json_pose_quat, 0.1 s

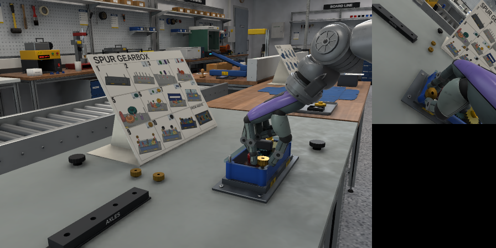R 650 30 923, -1 1 -100, 94 34 -1, 17, tips 14 31 121, 24 62 123, 6 63 122, -8 28 67, -17 30 58. Base. Camera 304 483 1137, 77 -59 -25, -62 -79 -2
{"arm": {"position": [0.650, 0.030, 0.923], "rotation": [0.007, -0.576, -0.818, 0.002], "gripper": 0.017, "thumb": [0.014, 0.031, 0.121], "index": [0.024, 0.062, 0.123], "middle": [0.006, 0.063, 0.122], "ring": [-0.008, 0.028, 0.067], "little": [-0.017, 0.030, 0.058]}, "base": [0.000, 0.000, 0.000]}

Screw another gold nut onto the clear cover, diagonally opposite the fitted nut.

{"arm": {"position": [0.650, 0.031, 0.923], "rotation": [0.001, -0.742, -0.670, 0.001], "gripper": 0.002, "thumb": [0.017, 0.046, 0.116], "index": [0.022, 0.054, 0.121], "middle": [0.005, 0.056, 0.119], "ring": [-0.008, 0.029, 0.064], "little": [-0.016, 0.031, 0.059]}}
